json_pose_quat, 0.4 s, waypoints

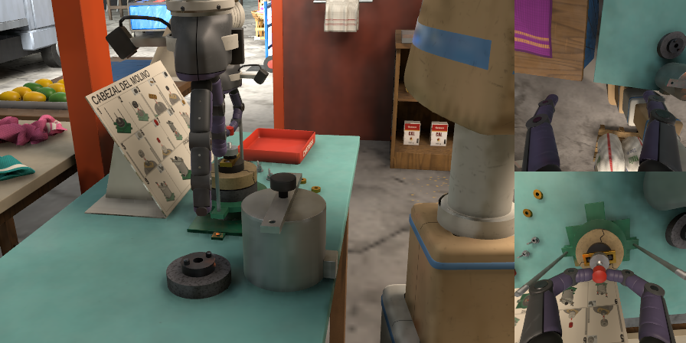R 431 -253 179, 0 0 -100, 34 94 0, 14, tips 0 -17 130, 0 14 131. L 392 339 328, 0 0 -100, 0 -100 0, 126, tips 0 75 146, 0 -74 147. Base. Camera 323 855 522, 4 -93 -36, -100 -4 -3
{"right": {"position": [0.431, -0.253, 0.179], "rotation": [0.002, -0.173, -0.985, 0.000], "gripper": 0.014, "thumb": [0.000, -0.017, 0.130], "index": [0.000, 0.014, 0.131]}, "left": {"position": [0.392, 0.339, 0.328], "rotation": [0.001, 1.000, 0.000, -0.001], "gripper": 0.126, "thumb": [0.000, 0.075, 0.146], "index": [0.000, -0.074, 0.147]}, "base": [0.000, 0.000, 0.000]}

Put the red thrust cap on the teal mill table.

{"right": {"position": [0.431, -0.291, 0.226], "rotation": [0.001, 0.016, -1.000, 0.000], "gripper": 0.000, "thumb": [0.000, -0.006, 0.123], "index": [0.000, -0.004, 0.119]}, "left": {"rotation": [0.000, 1.000, 0.000, -0.001]}}
